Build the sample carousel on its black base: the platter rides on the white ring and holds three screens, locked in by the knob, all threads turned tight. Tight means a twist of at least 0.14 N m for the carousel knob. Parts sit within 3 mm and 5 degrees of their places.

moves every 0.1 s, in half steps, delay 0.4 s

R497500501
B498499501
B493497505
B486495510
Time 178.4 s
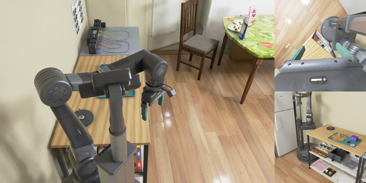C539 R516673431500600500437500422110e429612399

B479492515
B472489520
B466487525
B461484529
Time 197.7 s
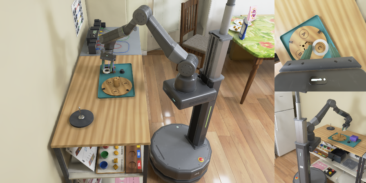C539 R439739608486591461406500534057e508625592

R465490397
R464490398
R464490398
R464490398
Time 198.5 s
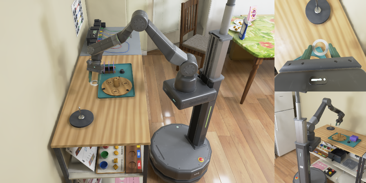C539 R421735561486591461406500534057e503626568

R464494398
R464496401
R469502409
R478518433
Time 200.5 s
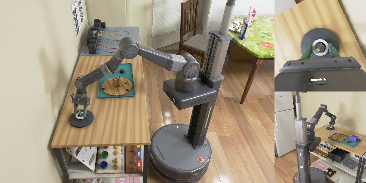C539 R406763516486591461406500534057e489653543

R502510501
R502508501
R503506499
hold
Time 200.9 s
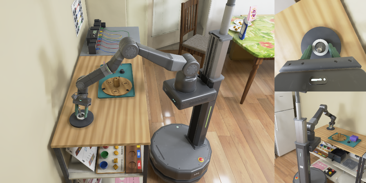C539 R406766516486591461406500534057e488654543

R503500499
hold
hold
R503500499500500500517
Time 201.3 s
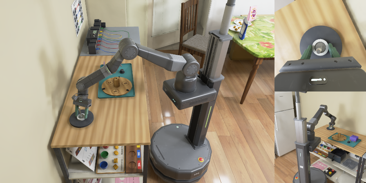C539 R406767516485591461406500534057e488655543

hold
hold
R500498500
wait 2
R503498499
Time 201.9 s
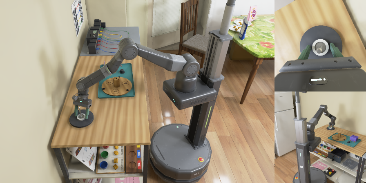C539 R406768516485591460406500534074e488655543

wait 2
R502486501
R504472505
R515462521503498499500
R527460540505496499500
R540462564509496496500
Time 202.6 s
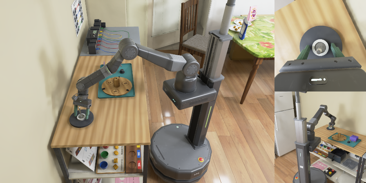C539 R406766516485591461406500534074e488654543

R550468584512496496500
R556474593512496496500
R558480594512494496500
R558484594514494497500
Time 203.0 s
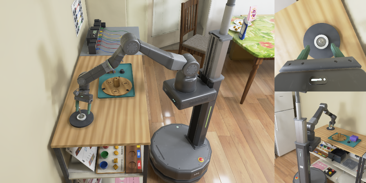C539 R411759525487592464405500532074e492645547

R558486594514494497500
R559486595515494495500
R559486595515494495500
R558486594514496497500
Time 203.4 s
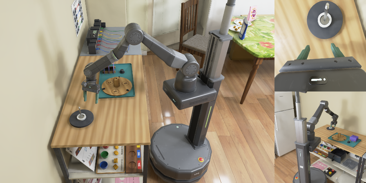C539 R425754548491596473404499528074e497634555

R558486594514496497500
R558486594514494497500
R558488594514494497500
R558488594514494497500
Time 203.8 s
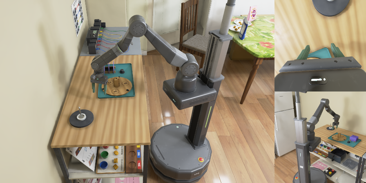C539 R436751566495598482403499524074e503627563

R559488592514494497500
R553490586514496497500
R548496576512496496500
R533502553508498498500
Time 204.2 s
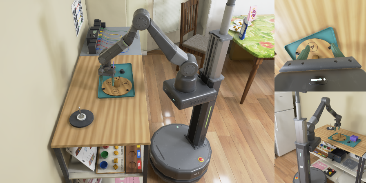C539 R448749587498600491402499520074e508621572

R520506529505498499500
R510504511
hold
R503500499
